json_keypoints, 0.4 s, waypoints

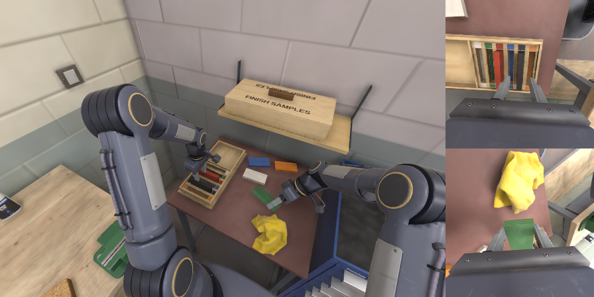R 463 37 109, -28 49 -83, -83 32 46, 57. L 427 361 135, 3 0 -100, -100 4 -3, 40. Base. Camera 45 41 777, 62 34 -70, 48 -88 0
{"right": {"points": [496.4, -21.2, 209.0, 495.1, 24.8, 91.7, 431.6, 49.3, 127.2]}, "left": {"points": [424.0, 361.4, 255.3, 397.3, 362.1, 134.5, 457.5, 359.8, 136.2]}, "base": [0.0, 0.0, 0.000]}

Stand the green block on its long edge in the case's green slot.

{"right": {"points": [489.1, 59.6, 202.7, 437.8, 127.6, 111.7, 403.0, 142.6, 167.3]}, "left": {"points": [394.6, 293.6, 314.0, 394.5, 291.7, 190.3, 450.2, 274.0, 205.2]}}
